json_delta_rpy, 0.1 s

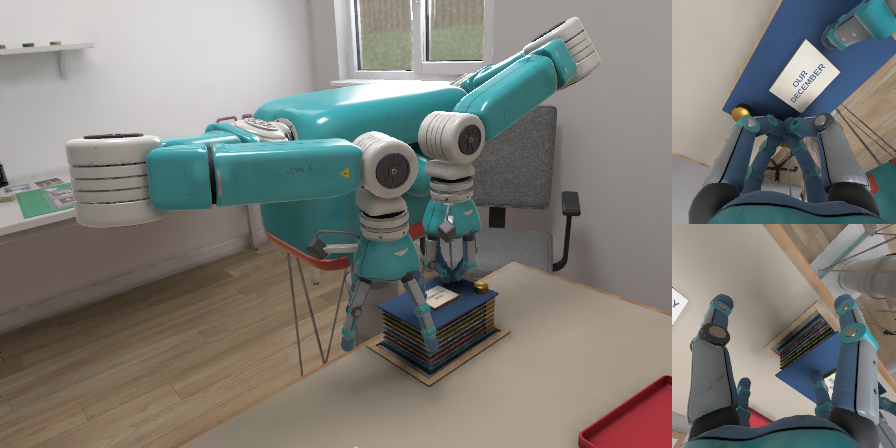R 353 -268 949, -1 2 -100, -1 100 2, 118, tips 0 -73 123, 72 0 123, 0 59 127, -72 0 123. L 332 -119 950, 2 -1 -100, -14 -99 1, 3, tips 0 8 118, 4 0 116, 0 -8 118, -6 0 117. Base. Camera 780 -653 1308, -76 55 -36, 61 79 -8

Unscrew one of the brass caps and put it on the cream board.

{"right": {"grip": 1.00, "middle": {"middle_x": 0.0, "middle_y": 2.7, "middle_z": -1.6}}, "left": {"grip": 0.00, "thumb": {"thumb_x": 0.0, "thumb_y": 6.4, "thumb_z": 4.5}, "index": {"index_x": 8.2, "index_y": 0.0, "index_z": 5.3}, "middle": {"middle_x": 0.0, "middle_y": -7.8, "middle_z": 6.0}, "ring": {"ring_x": -9.1, "ring_y": 0.0, "ring_z": 6.7}}}
